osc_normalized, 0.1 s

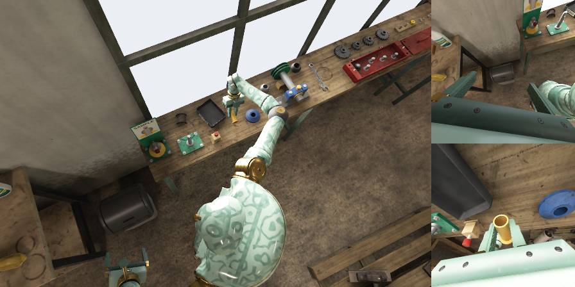R 243 -592 75, -18 39 -90, -70 -69 -16, 27. L 376 223 358, 53 -40 -74, -82 -44 -35, 110. Base. Camera 142 48 1355, 9 -32 -94, -93 -38 4

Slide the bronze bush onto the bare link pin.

[0.044, 0.021, 0.069, -0.024, -0.089, 0.066, 1.00, 0.000, 0.000, 0.000, 0.000, 0.000, 0.000, -1.00, 0.000, 0.000, 0.000]
